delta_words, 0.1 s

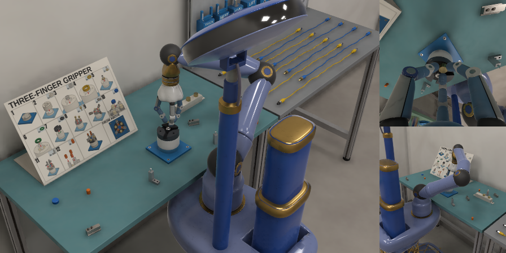R -62 1058 1425, -2 99 -11, 95 -1 -32, 18, tips 0 -17 146, 15 9 147, -15 8 147. Base. Camera 1170, 1 61 80, 100 -1 0

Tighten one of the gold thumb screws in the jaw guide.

R right 1 down 3 ccw 2 close 17t500505500i498498500m503499500 B500500500
